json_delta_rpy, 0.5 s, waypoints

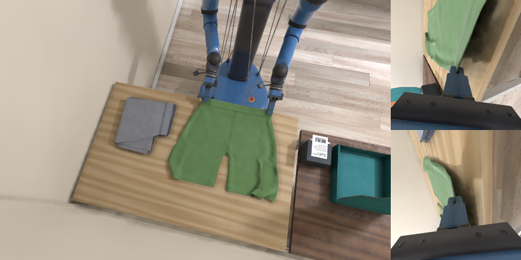R 438 -164 44, 87 0 -50, -50 0 -87, 3. L 437 189 45, 87 0 -50, -50 0 -87, 3. Base. Camera 1038 -59 1280, -32 -9 -94, -23 97 -2

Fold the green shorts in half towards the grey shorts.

{"right": {"position": {"x": -34.1, "y": -0.3, "z": -25.1}, "rotation": {"roll": 0.0, "pitch": 0.1, "yaw": 0.0}, "grip": 0.00}, "left": {"position": {"x": -34.3, "y": 0.7, "z": -25.5}, "rotation": {"roll": 0.0, "pitch": 0.1, "yaw": 0.0}}, "base": {"forward": 0.1, "left": 0.0, "turn_left": 0.0}}
